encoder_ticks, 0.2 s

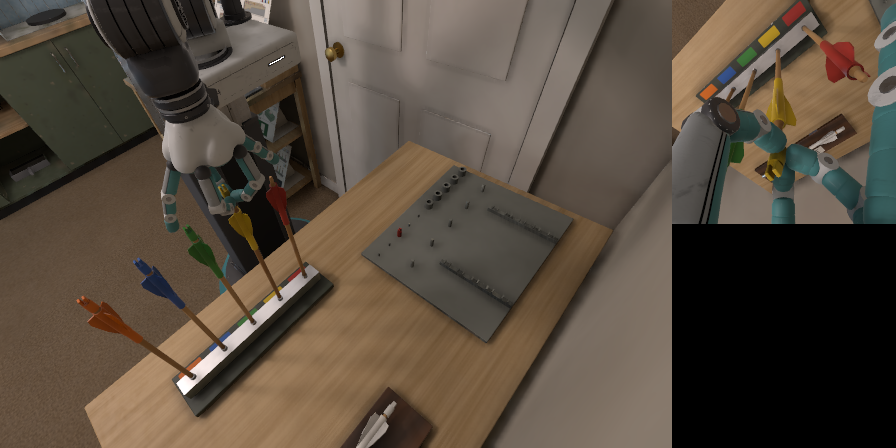R joints 28 15 112 2 50 -25, 497 -230 363, 6 -1 -100, 100 -7 7, 6, tips 0 -11 133, 99 -32 140, 5 7 130, -8 10 131, -89 -29 145. Torso joints 829. Base. Camera 889 -357 718, -50 41 -76, 72 68 -11
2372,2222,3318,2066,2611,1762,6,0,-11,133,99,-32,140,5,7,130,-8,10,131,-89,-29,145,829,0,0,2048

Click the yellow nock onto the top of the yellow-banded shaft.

2372,2217,3313,2065,2621,1761,0,-1,-8,130,100,-32,140,2,6,128,-3,3,126,-89,-29,145,829,0,0,2048
